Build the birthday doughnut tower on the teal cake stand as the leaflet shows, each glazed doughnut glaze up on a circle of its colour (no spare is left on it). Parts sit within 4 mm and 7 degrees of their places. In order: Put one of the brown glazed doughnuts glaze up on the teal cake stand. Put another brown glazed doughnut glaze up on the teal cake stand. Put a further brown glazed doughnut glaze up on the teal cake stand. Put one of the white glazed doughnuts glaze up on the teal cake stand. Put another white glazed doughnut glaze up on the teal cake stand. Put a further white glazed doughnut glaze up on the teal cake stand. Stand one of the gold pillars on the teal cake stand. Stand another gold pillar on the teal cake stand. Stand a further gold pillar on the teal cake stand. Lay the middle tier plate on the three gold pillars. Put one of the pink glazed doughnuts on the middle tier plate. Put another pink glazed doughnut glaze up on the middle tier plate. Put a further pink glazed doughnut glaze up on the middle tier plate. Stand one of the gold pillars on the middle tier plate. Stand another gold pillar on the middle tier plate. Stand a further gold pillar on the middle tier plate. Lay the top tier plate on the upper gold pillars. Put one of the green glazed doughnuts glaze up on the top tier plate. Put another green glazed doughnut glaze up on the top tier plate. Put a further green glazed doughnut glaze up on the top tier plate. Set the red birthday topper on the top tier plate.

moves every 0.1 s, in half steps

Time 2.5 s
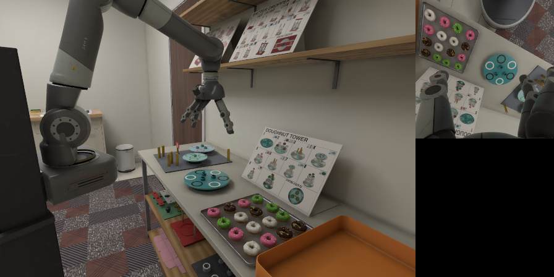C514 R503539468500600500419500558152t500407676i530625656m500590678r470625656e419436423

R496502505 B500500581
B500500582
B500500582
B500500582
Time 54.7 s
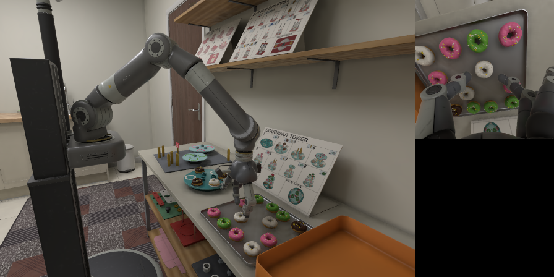C514 R534605427500600500474500597057t500459675i530625657m500539678r470621660e463472452

R497512500501498498500
R497524500
R497532500
R499536502
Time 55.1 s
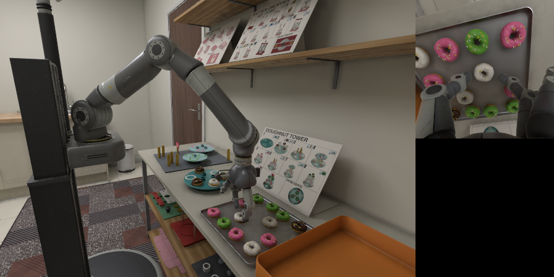C514 R533610427500600500473500596057t500459675i530625657m500539678r470621660e464474451

R499534502
R500526500
R500514500
hold
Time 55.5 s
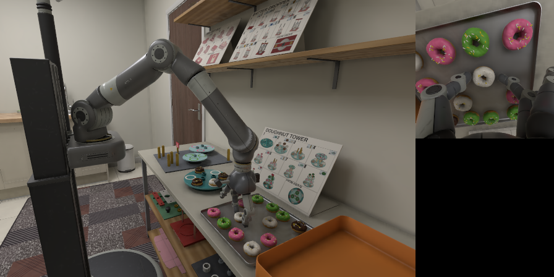C514 R533614427500600500473500596057t500459675i530625657m500539678r470621660e466477451

hold
Rt500504500m500496500r500504496
Rt500502500m500499500
Rt500503500i500498502m500496500r500502498
Rt500502500i500500499r500504496
Rt500504500m500496500
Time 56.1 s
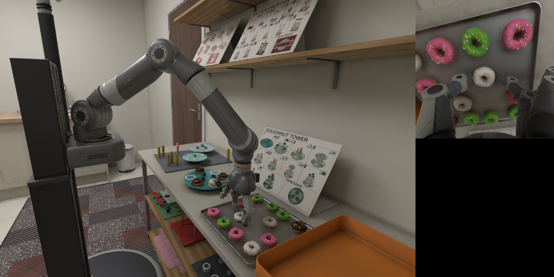C514 R533614427501600500473500596051t500461676i530623658m500535678r470620661e466477451

Rt500504500i500501499m500496500
Rt500504500m500496500
Rt500504500m500496500
Rt500501500m500499500
Rt500503499i500499500m500496499r500502498
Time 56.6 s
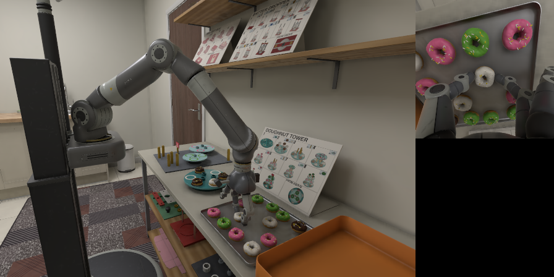C514 R533614427501600500473500596042t500466676i530623659m500531678r470620661e466477451

Ri500497503m500496499r500500499
Rt500502500i500496503r500499501
Rt500502500i500498501
Ri500498501m500498500r500501499
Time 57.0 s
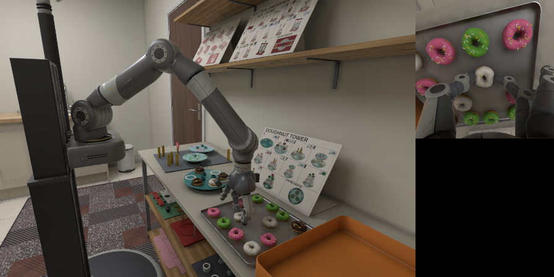C514 R533614427501600500473500596039t500467675i530618663m500529677r470616664e466477451

R500500500t500502500i500495504m500497500
R500488500i500494505
R499472502t500502500i500494504r500498502
R491464511t500502500i500498501m500497500r500496502
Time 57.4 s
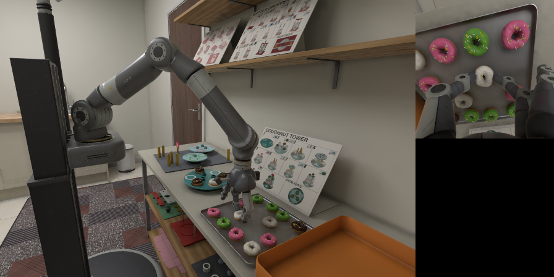C514 R533612427501600500473500596036t500468675i530613666m500527677r470617664e465475451

R484464523t500502500r500497502
R469468547500502500500i500500499m500498500
R455472569i500501499m500499500r500499500
R445476581499502502500i500503498r500501499
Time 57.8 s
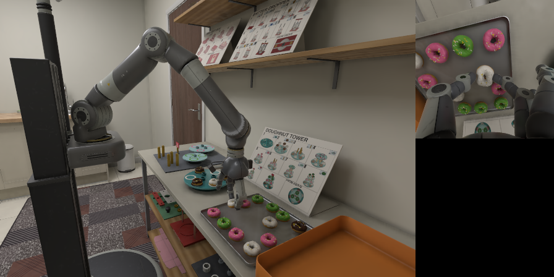C514 R527603437501600500474500597033t500469675i530611667m500526678r470613666e458466457

R442480584499504502500i500505497r500503498e458452554
R442484584i500505497m500501500r500505497e458456551
R441486586502504501500i500504497r500504497e457460545
R441488586502504501500i500503497r500503498
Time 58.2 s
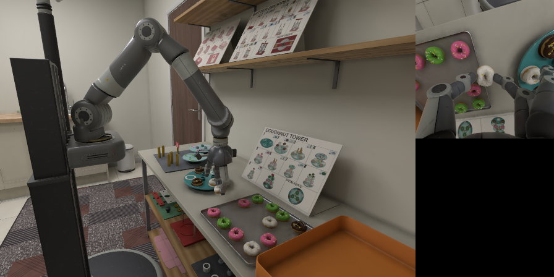C514 R514599456501600500477500597034t500470675i530617663m500527678r470617663e450456468

R441492586500504503500i500503498r500503498
R441494586500504503500i500503498r500502498
R441494586r500502498
R441496586500502500500i500502498r500502498
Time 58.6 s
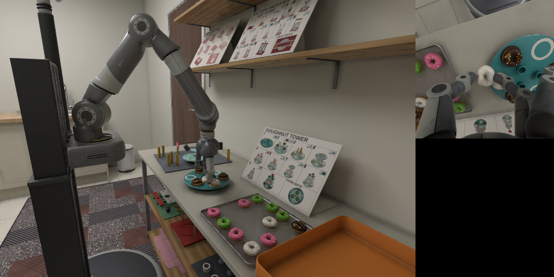C514 R501597475501600500479500598035t500470675i530621661m500528678r470618663e441450477

R441498586500504500500
R441500586502504501500
R441504586r500505496
R445508581502502501500
